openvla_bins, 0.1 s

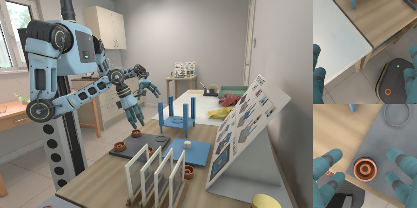R -82 80 742, 39 88 27, 10 26 -96, 57, tips 19 -37 131, 19 36 131, -19 37 131, -19 -37 131. L -48 -54 1044, 32 84 -45, -89 10 -44, 112, tips 19 66 131, 19 -66 131, -19 -66 131, -19 66 131. Base. Camera 349, -6 -96 -26

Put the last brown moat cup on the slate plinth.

127 118 125 128 128 128 131 128 128 128 128 128 128 128 128 128 128 128 128 128 128 128 128 128 128 255 128 128 128 128 128 128 128 128 128 128 128 128 128 128 128
